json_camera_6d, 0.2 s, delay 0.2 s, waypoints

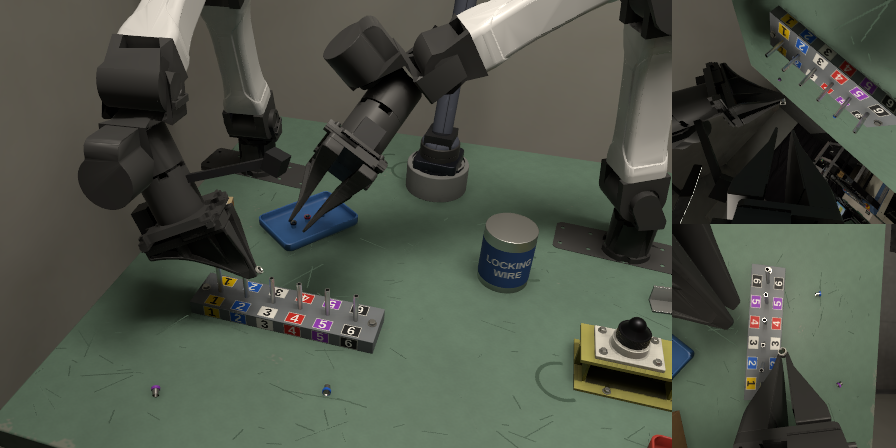R -102 51 750, 36 86 38, -4 42 -91, 6. L -40 -6 756, -55 79 -25, 80 59 10, 17. Camera 577, 0 -81 -59
{"right": {"position": [-0.102, 0.051, 0.750], "rotation": [0.934, -0.306, -0.186, -0.044, 0.417, -0.908], "gripper": 0.006}, "left": {"position": [-0.040, -0.006, 0.756], "rotation": [-0.231, 0.147, 0.962, 0.799, 0.592, 0.102], "gripper": 0.017}}

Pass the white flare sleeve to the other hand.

{"right": {"position": [-0.102, 0.018, 0.774], "rotation": [0.860, -0.341, -0.380, -0.207, 0.446, -0.871], "gripper": 0.002}, "left": {"position": [-0.073, -0.004, 0.770], "rotation": [-0.232, 0.157, 0.960, 0.797, 0.596, 0.095], "gripper": 0.017}}
